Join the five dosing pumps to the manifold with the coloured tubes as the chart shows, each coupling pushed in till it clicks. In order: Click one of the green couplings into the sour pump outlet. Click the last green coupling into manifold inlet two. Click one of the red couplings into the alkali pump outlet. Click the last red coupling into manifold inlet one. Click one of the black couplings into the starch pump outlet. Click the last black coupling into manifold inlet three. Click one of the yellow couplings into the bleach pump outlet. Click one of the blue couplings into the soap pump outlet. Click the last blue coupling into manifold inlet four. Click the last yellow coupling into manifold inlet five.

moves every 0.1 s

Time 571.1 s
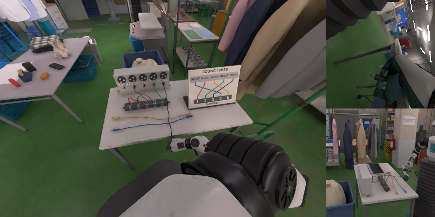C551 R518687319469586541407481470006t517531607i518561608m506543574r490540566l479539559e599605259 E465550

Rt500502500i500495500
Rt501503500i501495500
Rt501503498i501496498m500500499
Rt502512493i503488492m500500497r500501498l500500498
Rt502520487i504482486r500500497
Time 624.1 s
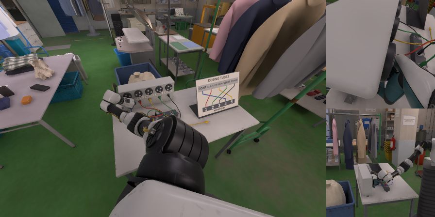C546 R437657409479592533596513524000t515537604i518559607m506545562r490544556l478542550e476608327 E424546

R500497507
R500495507
hold
R497495503
R495495503
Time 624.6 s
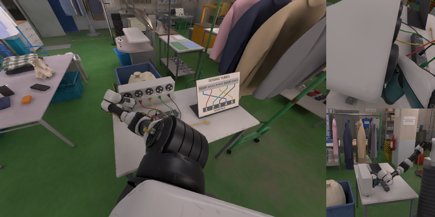C546 R438657410479592533596513525000t515537604i518559607m506545562r490544556l478542550e477608327 E424546

hold
hold
R499498499
R500497498
R500497498
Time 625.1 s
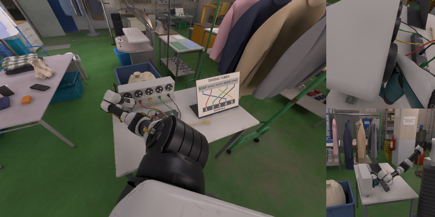C546 R438657409479592533596513525000t516537605i518559607m506545562r490544556l478542550e477608327 E424546

R500497497
R501497496
hold
hold
R500497497t502515492i503484491
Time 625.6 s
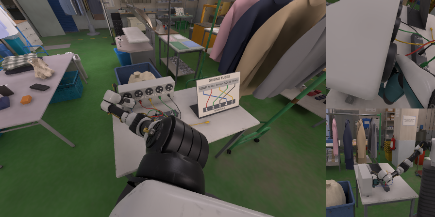C547 R438657408479592533596513525000t517536605i518559607m506545562r490544556l478542550e479609326 E424546

Rt501505497i501494497
Rt500499500i500501500
Rt500497500i499503500
Rt500495500i499504499
Rt501491500i499507499m500499505r500498503l500499503
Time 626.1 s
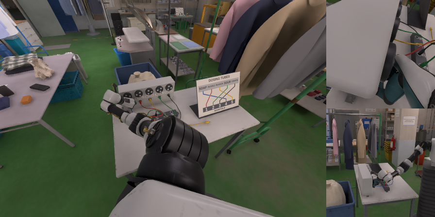C547 R438657408479592533596513525006t516533605i518563608m506545562r490544556l478542550e478609326 E424546

Rt501493501i499507500m500499506r500496504
Ri500504500m500500506r500498504l501498506
Ri500500501m500500506r500499503l501499503
Rm500500506
Rr500501504l500500502
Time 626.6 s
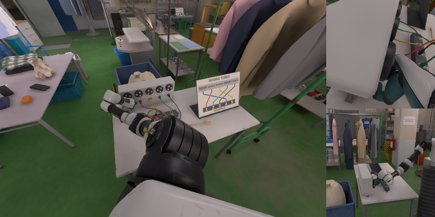C547 R438657408479592533596513525015t517526606i517568608m506544572r490541561l479540556e478609326 E424546

Rr500501504
R502497498m500500502
R503493497r500500502l500500502
R504488494r500499501
R505483491
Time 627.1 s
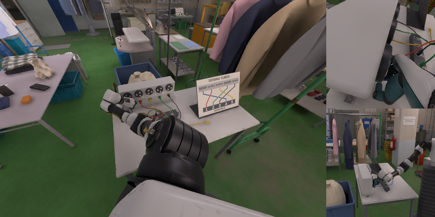C547 R439655407479592533596513525014t517526606i517567608m506544575r490541565l478539559e481610326 E424546

R506480488r500499501l501500501
R509480481m500500499
R511482475
R509488481
hold
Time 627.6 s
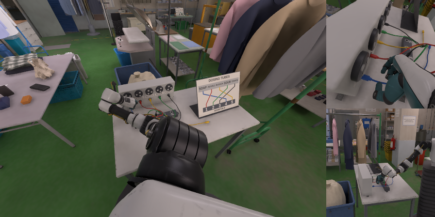C547 R443647398478592533596513525014t517526606i517567608m506544574r490540566l479539560e490614327 E424546

hold
hold
hold
hold
R495492494497489499500
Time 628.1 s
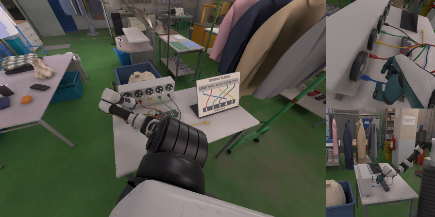C547 R443647398479592533596513525014t517526606i517567608m506544574r490540566l479539560e491614327 E424546

R490486491494479498500
R488484489493474497500
R488485488493473497500
R489486486493473497500
R489488485493473497500
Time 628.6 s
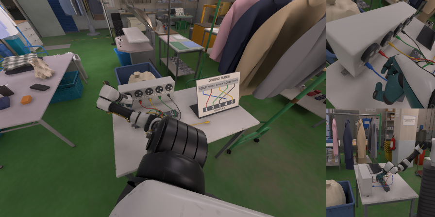C547 R436641392474596510577514563014t517526606i517567608m506544574r490540566l479539560e495613329 E424546

R490489485493474497500
R491490484493474497500
R492491482493473497500
R494492482493474497500
R495493481493474497500
